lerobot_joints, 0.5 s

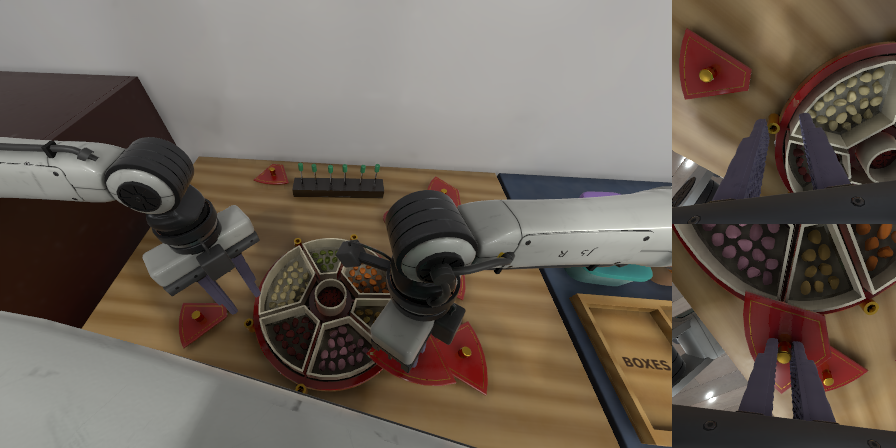R joints 84 18 -93 124 -89 98 42, 262 -73 847, -9 -19 -98, 91 -42 0, 14. L joints 97 69 -107 140 89 -77 -53, 276 223 844, -6 -10 -99, 83 -55 1, 34. Torso joints 312. Base. Head 14 52. Camera 143 19 1275, 60 15 -78, 25 -97 0
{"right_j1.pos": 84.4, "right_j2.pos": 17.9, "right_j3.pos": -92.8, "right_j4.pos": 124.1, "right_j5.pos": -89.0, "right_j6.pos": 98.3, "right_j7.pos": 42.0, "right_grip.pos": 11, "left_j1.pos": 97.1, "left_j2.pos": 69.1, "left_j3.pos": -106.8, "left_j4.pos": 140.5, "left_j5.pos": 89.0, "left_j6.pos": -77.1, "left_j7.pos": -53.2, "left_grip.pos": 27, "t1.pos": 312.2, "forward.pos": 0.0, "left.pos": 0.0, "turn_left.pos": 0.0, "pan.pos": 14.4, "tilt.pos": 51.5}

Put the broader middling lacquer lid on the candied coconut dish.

{"right_j1.pos": 85.0, "right_j2.pos": -3.8, "right_j3.pos": -93.9, "right_j4.pos": 112.0, "right_j5.pos": -92.1, "right_j6.pos": 99.1, "right_j7.pos": 20.6, "right_grip.pos": 6, "left_j1.pos": 94.5, "left_j2.pos": 89.8, "left_j3.pos": -107.8, "left_j4.pos": 137.7, "left_j5.pos": 91.3, "left_j6.pos": -82.3, "left_j7.pos": -96.6, "left_grip.pos": 27, "t1.pos": 312.1, "forward.pos": -0.1, "left.pos": 0.0, "turn_left.pos": 0.0, "pan.pos": 14.4, "tilt.pos": 51.5}
